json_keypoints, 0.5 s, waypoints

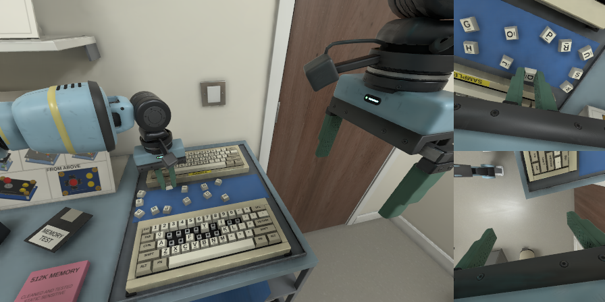R 389 -175 232, 0 0 -100, 97 22 0, 110. L 554 160 48, 0 0 -100, -35 94 0, 17. Camera 199 0 401, 82 0 -57, 0 -100 0
{"right": {"points": [389.1, -175.1, 352.2, 325.4, -189.4, 232.5, 451.8, -160.4, 232.0]}, "left": {"points": [553.8, 160.2, 168.1, 547.6, 177.6, 48.1, 560.4, 143.2, 48.1]}}

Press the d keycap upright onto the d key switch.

{"right": {"points": [389.3, -175.0, 351.3, 325.4, -189.4, 231.6, 451.8, -160.4, 231.0]}, "left": {"points": [474.8, 126.7, 181.7, 482.3, 139.8, 61.8, 467.1, 113.9, 61.7]}}
